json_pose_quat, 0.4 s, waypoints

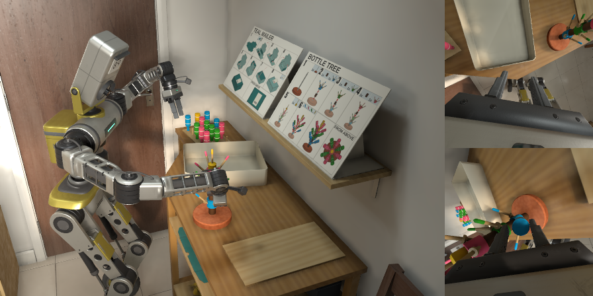R 557 -115 158, -4 63 -78, 15 -77 -62, 43. L 316 282 312, 29 -20 -94, -17 -97 16, 46. Base. Camera 706 -1365 1047, -10 88 -47, 99 12 1
{"right": {"position": [0.557, -0.115, 0.158], "rotation": [0.333, -0.940, -0.079, -0.008], "gripper": 0.043}, "left": {"position": [0.316, 0.282, 0.312], "rotation": [0.093, 0.981, -0.070, 0.153], "gripper": 0.046}, "base": [0.000, 0.000, 0.000]}

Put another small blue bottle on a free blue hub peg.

{"right": {"position": [0.542, -0.162, 0.221], "rotation": [0.276, -0.957, -0.066, -0.065]}, "left": {"position": [0.303, 0.421, 0.264], "rotation": [0.077, 0.990, 0.049, 0.105]}, "base": [0.000, 0.000, -0.001]}
